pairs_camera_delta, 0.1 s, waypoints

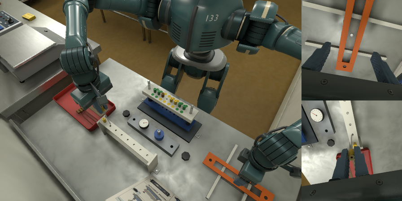R -166 26 594, 6 58 81, -63 65 -42, 11. L 309 236 583, 4 58 81, -63 64 -43, 79. Base. Camera 730, -6 -59 -81

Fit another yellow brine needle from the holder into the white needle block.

R: position x=+35 y=-25 z=-6 rotation rx=+0.2 ry=+0.0 rz=-0.1 grip=-11 | L: rotation rx=+0.1 ry=+0.6 rz=-0.6 | base forward=+0 left=+0 turn_left=+0.0
